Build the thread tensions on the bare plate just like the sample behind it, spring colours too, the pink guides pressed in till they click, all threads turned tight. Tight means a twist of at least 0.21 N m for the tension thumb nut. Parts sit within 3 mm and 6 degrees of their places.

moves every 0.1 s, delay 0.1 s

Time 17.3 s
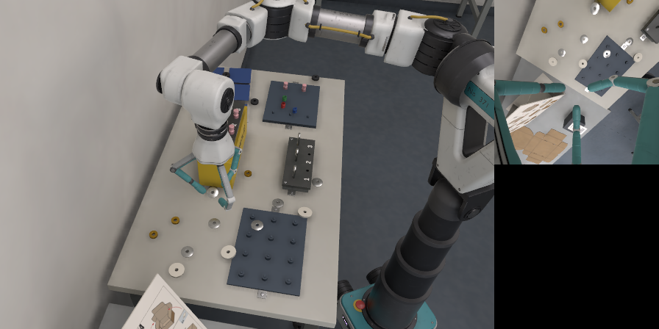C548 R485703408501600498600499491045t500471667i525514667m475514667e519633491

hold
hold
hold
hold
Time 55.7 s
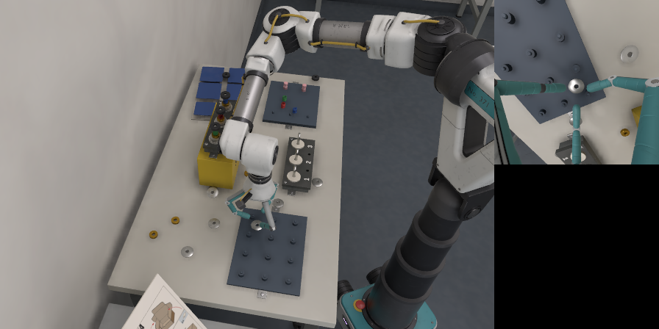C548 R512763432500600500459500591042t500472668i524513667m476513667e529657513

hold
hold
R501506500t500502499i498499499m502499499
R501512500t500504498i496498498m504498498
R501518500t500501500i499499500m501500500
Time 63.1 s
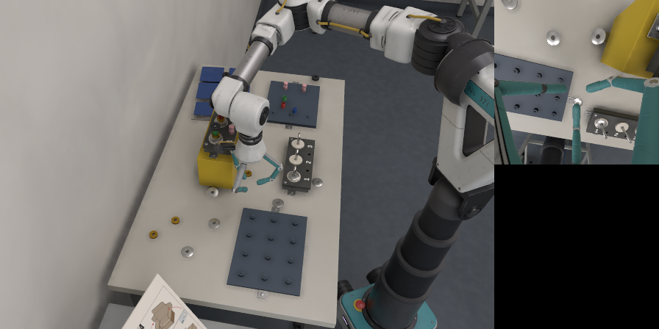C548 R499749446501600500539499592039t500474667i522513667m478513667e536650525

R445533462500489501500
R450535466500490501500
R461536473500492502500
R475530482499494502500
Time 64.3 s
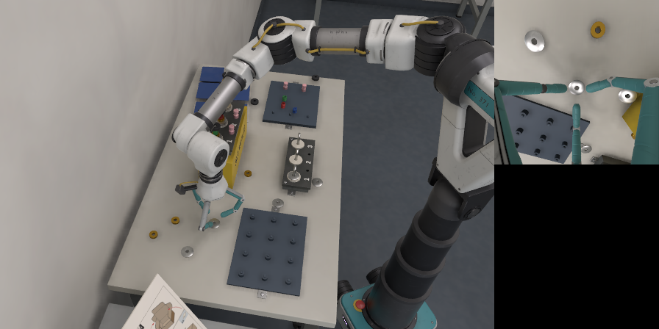C548 R481766434500600500528500596039t500474667i522513667m478513667e526661505

R501518499
R500515499e499505494
R501511499
R501506500
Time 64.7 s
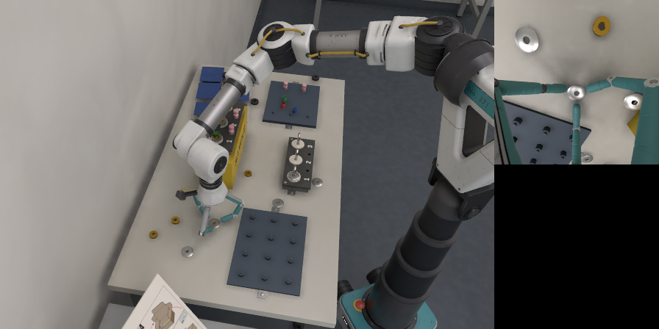C548 R481772434500600500527500596039t500474667i522513667m478513667e525663503

hold
hold
R502500500
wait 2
Rt500504500i496498500m504498500
hold
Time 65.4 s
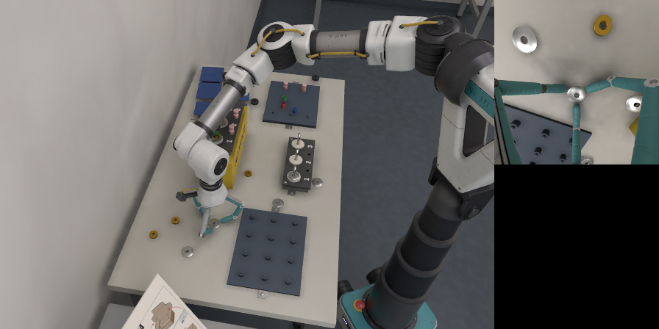C548 R481772434500600499528501596037t500475667i521512667m478512667e525663503

Rt500504500i496498500m504498500
Rt500504500i496498500m504498500
Rt500504501i500500501m500500501
Rt500499501i499500500m501500500
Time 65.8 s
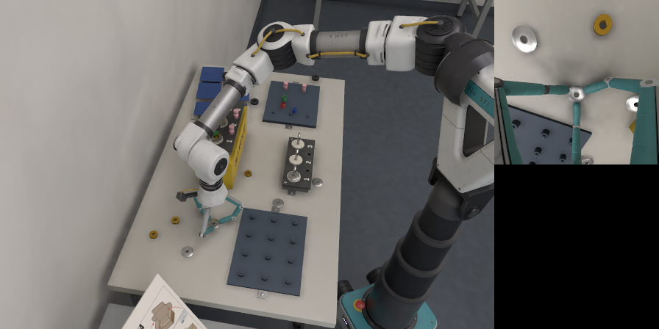C548 R481772434500600500528500596029t500480667i518511667m482511668e525663503

Rt500501499i496498498m504498498
Rt500502498i494497497m506497497
R501496500
R501488500i495497498
R505476503
R513462509500502500500t500502499i496498498m504498498
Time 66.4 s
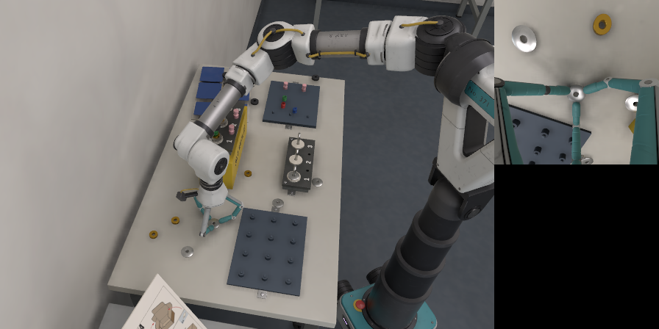C548 R481770435500600500528500596027t500481666i518510667m482510667e525661504

R523452518500504500500
R532448527500506500500
R538448533500507500500
R542449537501508499500
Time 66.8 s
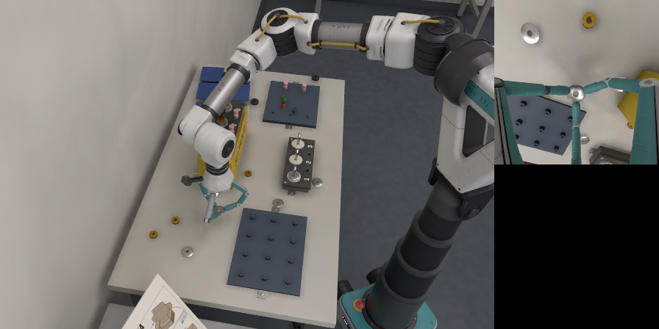C548 R487757441499600499532501595027t500481666i518510667m482509667e530654517

R545454539501508499500
R548462542501509499500
R552475544500510499500
R555488547500511499500
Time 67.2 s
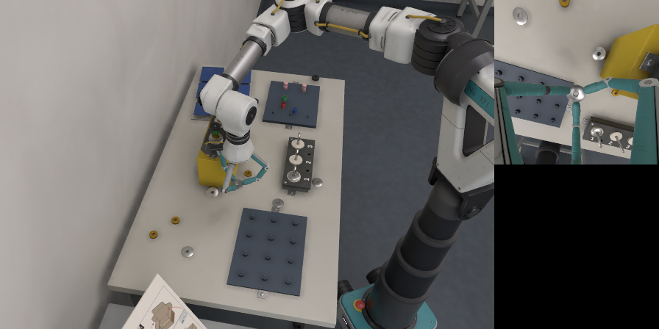C548 R501743453499600500540500591027t500481666i518510667m482509667e541648533

R557497549500511499500
R557501549501511499500
R557503549501510499500
R557503549500510499500
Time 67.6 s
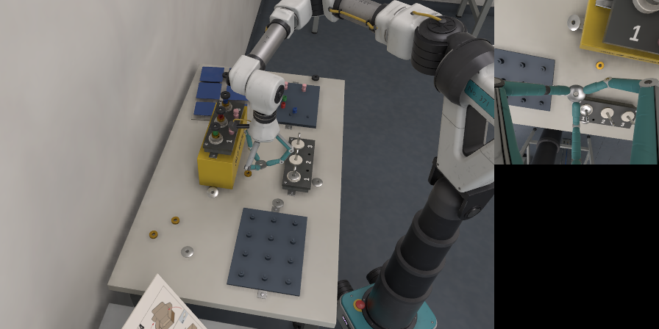C548 R519742469499600500551501586027t500481666i518510667m482509667e558645548

R557504549500510499500t500503498i496497498m505499498
R555504548500510499500t500504498i495497498
R548509541501509499500i494496497m506498498
R535516529501507500500t500505498i493496497m507497497
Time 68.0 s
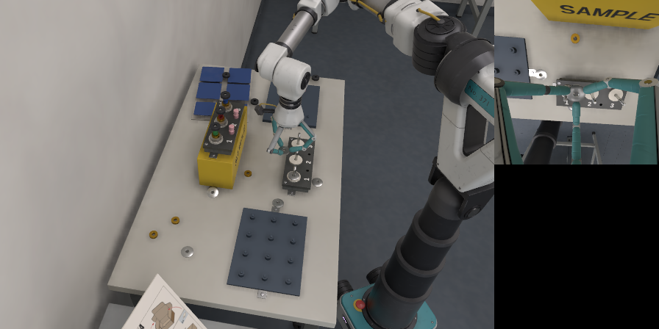C548 R538744486500600500561500579027t500481666i518510667m483510667e579640558

R521518517
R510513507500502499500
Re508502502
R502501500i493495496
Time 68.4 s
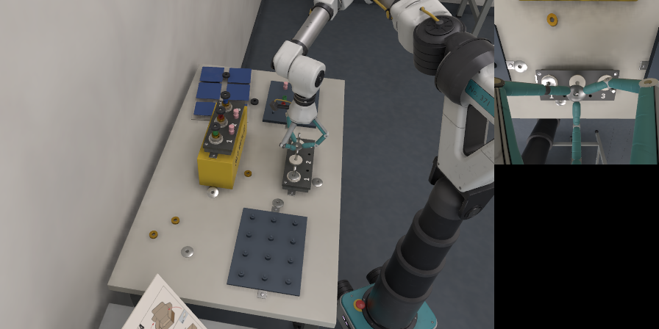C548 R543749490500600500564500577027t500481666i518510667m483510667e584639560

hold
hold
hold
hold
R501499499500500501500
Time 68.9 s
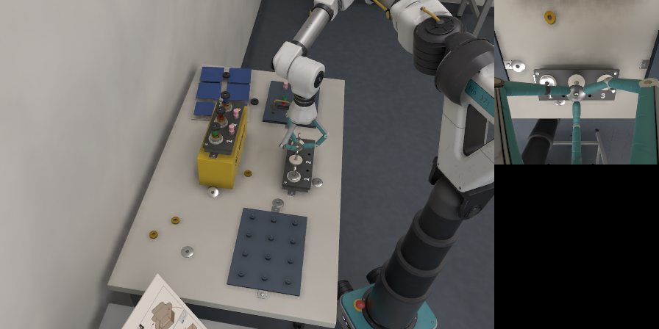C548 R543749491501600500564500577027t500481666i518510667m483510667e584639560

R501501499
R502505500
R502510500
R502513500
R502518499
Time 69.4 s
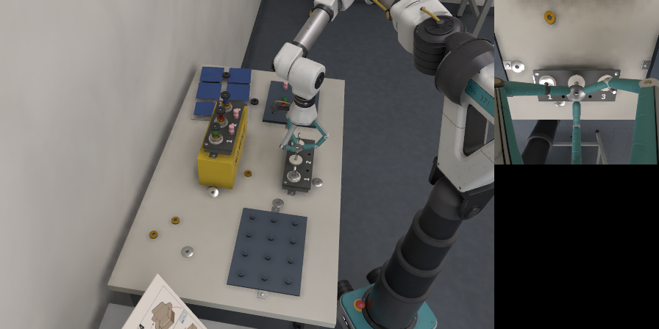C548 R543751491500600500564500577026t500481666i518510667m483510667e583639560

R502524499
R501528499
R501527499
R501520499
